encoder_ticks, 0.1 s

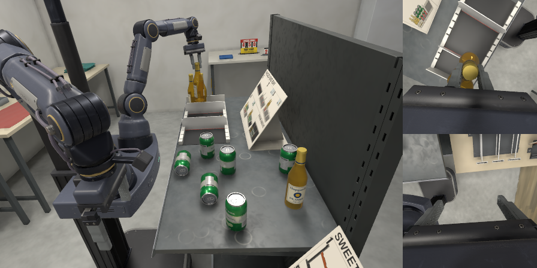R joints 27 -13 -13 102 -19 78 -38, 231 -468 276, 0 0 -100, 0 -100 0, 110. L joints 39 17 -17 59 6 96 -120, 342 573 301, 10 -24 -96, -91 -41 0, 28. Torso joints 575. Base. Camera 444 -797 652, -7 86 -50, 100 4 -7
2354,1896,1899,3214,1836,2936,1615,110,2491,2244,1860,2714,2119,3145,680,28,575,0,0,2048

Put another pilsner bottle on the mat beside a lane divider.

2354,1896,1899,3214,1836,2935,1615,110,2570,2298,1851,2612,2144,3205,579,0,575,0,0,2048
